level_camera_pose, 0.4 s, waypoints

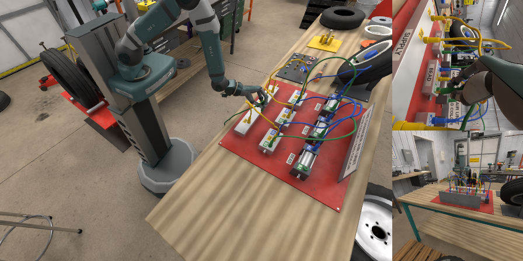R 267 607 616, 54 64 -55, 83 -30 47, 0, tips 11 40 123, 26 56 127, 3 46 122. Base. Camera 1570, -7 78 62, 100 8 0
R567652404554564445583470547000t500500500i500500500m500500500 B500500500

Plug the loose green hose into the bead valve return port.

R577652398553562443584470546000t507523489i493482493m502494497
